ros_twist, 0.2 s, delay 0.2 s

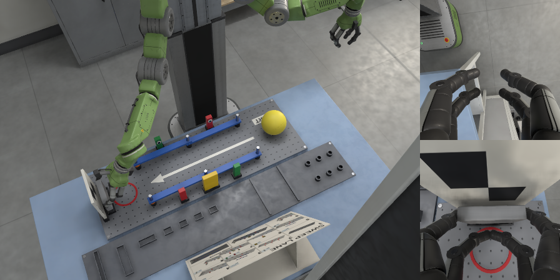R 444 -592 69, 0 -57 -82, -100 -1 0, 93, tips 18 -52 146, 18 57 146, -18 5 140, -18 -6 140. L 257 533 141, 0 0 -100, 14 99 0, 32, tips 18 24 147, 18 -24 146, -18 -24 147, -18 24 146. Base. Camera 1130 -430 1325, -49 18 -85, 42 91 -5

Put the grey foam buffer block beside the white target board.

right_twist: {linear: {x: -0.002, y: -0.001, z: -0.011}, angular: {x: 0.00, y: 0.00, z: 0.00}}
right_gripper: {position: 0.078}
right_thumb: {thumb_x: 0.000, thumb_y: 0.000, thumb_z: 0.000}
right_index: {index_x: 0.000, index_y: 0.000, index_z: 0.000}
right_middle: {middle_x: 0.000, middle_y: 0.000, middle_z: 0.000}
right_ring: {ring_x: 0.000, ring_y: 0.000, ring_z: 0.000}
left_twist: {linear: {x: 0.000, y: 0.000, z: 0.000}, angular: {x: 0.00, y: 0.00, z: 0.00}}
left_gripper: {position: 0.031}
left_thumb: {thumb_x: 0.000, thumb_y: 0.000, thumb_z: 0.000}
left_index: {index_x: 0.000, index_y: 0.000, index_z: 0.000}
left_middle: {middle_x: 0.000, middle_y: 0.000, middle_z: 0.000}
left_ring: {ring_x: 0.000, ring_y: 0.000, ring_z: 0.000}
cmd_vel: {linear: {x: 0.000, y: 0.000}, angular: {z: 0.00}}
